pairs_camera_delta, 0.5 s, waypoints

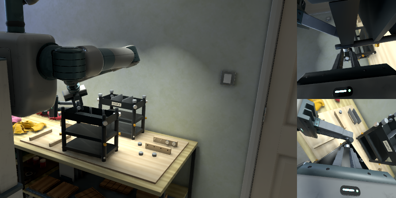R -422 59 1569, -3 66 75, 90 -31 31, 24. L -448 45 1625, 91 1 41, -12 97 23, 23. Base. Camera 1511, 5 -96 -26

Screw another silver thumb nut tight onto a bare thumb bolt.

R: position x=-1 y=-1 z=+3 rotation rx=-0.2 ry=+0.0 rz=+0.2 | L: position x=+0 y=+1 z=-2 rotation rx=+0.0 ry=+0.2 rz=-0.3 grip=-23 | base forward=+0 left=+0 turn_left=+0.0
